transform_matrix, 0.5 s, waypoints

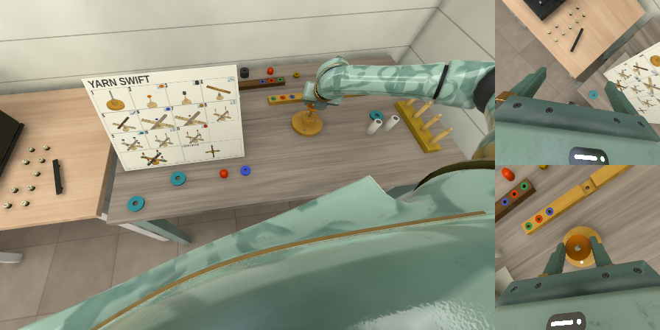R 484 -443 119, 41 -29 -86, -57 -82 0, 46. L 418 383 333, 47 18 -86, 35 -94 -1, 110. Base. Camera 99 -25 638, 43 -18 -88, -39 -92 0
right matrix: 0.709 -0.571 0.414 0.484 -0.493 -0.821 -0.287 -0.443 0.504 -0.001 -0.864 0.119; gripper: 0.046
left matrix: 0.810 0.350 0.470 0.418 0.300 -0.937 0.181 0.383 0.503 -0.006 -0.864 0.333; gripper: 0.110
base: 0.000 0.000 0.000

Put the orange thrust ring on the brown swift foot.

right matrix: 0.707 -0.571 0.417 0.483 -0.497 -0.821 -0.281 -0.442 0.503 -0.009 -0.864 0.067; gripper: 0.036
left matrix: 0.810 0.350 0.470 0.419 0.300 -0.937 0.181 0.383 0.503 -0.006 -0.864 0.333
